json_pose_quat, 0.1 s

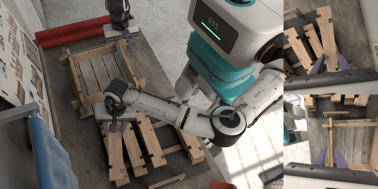R 376 -214 969, -7 3 -100, 95 -31 -8, 34. L 570 58 917, 11 -4 -99, 91 -39 12, 49. Base. Camera 658 411 1709, -27 -47 -84, -87 49 1
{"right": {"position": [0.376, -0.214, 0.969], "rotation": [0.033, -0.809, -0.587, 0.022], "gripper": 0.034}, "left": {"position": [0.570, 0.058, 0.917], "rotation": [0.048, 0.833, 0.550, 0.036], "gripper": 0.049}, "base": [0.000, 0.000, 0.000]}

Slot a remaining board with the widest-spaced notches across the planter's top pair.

{"right": {"position": [0.382, -0.191, 0.973], "rotation": [0.085, -0.865, -0.492, 0.048]}, "left": {"position": [0.545, 0.048, 0.924], "rotation": [0.095, 0.883, 0.458, 0.050], "gripper": 0.039}}
